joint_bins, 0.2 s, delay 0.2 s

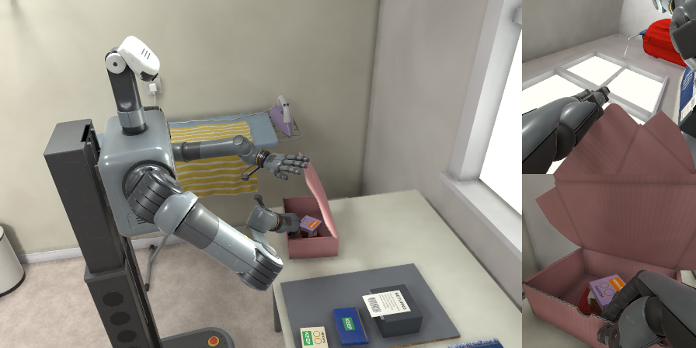R joints 45 31 -93 96 -9 -49 135, 484 107 76, 6 55 -84, 100 -10 1, 0, tips 17 39 123, 24 54 125, 6 53 124, -13 51 121. L joints -6 44 -11 125 102 -26 -82, 531 121 264, 69 -46 -56, -12 69 -71, 28, tips 58 -103 74, 33 -142 96, 6 -153 101, -22 -144 97. Torso joints 715. Base. Camera 159 -996 1034, 18 83 -53, 97 -24 -5

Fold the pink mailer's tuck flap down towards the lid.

128 128 128 128 128 128 128 1 128 128 128 128 128 128 128 128 128 128 128 128 124 121 130 124 134 122 114 75 128 128 128 128 128 128 128 128 128 128 128 128 128 128 128 128
